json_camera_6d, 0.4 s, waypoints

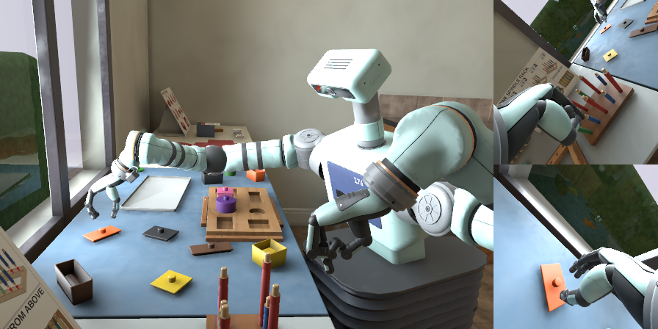R -365 127 951, -4 96 27, -100 -4 -2, 32, tips 12 17 104, 20 62 105, 6 61 105. L 109 131 477, -4 96 26, 99 7 -10, 0, tips 18 -37 68, 14 -41 105, 5 -37 63. Base. Camera 1247, 5 -96 -26
{"right": {"position": [-0.365, 0.127, 0.951], "rotation": [0.008, 0.272, -0.962, -0.999, -0.035, -0.018], "gripper": 0.032, "thumb": [0.012, 0.017, 0.104], "index": [0.020, 0.062, 0.105], "middle": [0.006, 0.061, 0.105]}, "left": {"position": [0.109, 0.131, 0.477], "rotation": [0.116, -0.254, 0.960, 0.992, 0.072, -0.101], "gripper": 0.000, "thumb": [0.018, -0.037, 0.068], "index": [0.014, -0.041, 0.105], "middle": [0.005, -0.037, 0.063]}, "base": [0.000, 0.000, 0.000]}

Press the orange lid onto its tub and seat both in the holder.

{"right": {"position": [-0.371, 0.131, 0.945], "rotation": [0.009, 0.270, -0.963, -0.999, -0.044, -0.022], "gripper": 0.032, "thumb": [0.012, 0.017, 0.104], "index": [0.020, 0.062, 0.105], "middle": [0.006, 0.061, 0.105]}, "left": {"position": [0.109, 0.130, 0.478], "rotation": [0.116, -0.255, 0.960, 0.992, 0.073, -0.101], "gripper": 0.000, "thumb": [0.018, -0.037, 0.068], "index": [0.014, -0.041, 0.104], "middle": [0.005, -0.037, 0.063]}, "base": [0.000, 0.000, 0.000]}
